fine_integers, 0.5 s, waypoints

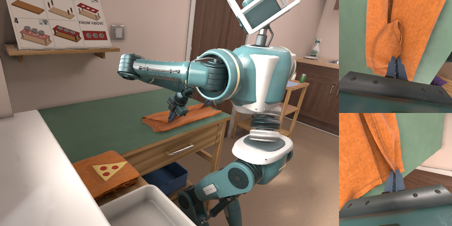R 426 -221 28, 64 -2 -76, 76 -2 65, 3. L 360 133 36, 44 0 -90, -90 4 -44, 4. Base. Camera -424 836 516, 69 -61 -39, -64 -77 7
42592,-22085,2838,18365,17827,6471,340,36025,13271,3576,-19312,20018,-4504,389,0,0,0

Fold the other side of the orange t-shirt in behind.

43540,-22042,2753,18315,17814,6428,542,36618,13196,3440,-19220,19939,-4568,637,-2,0,0
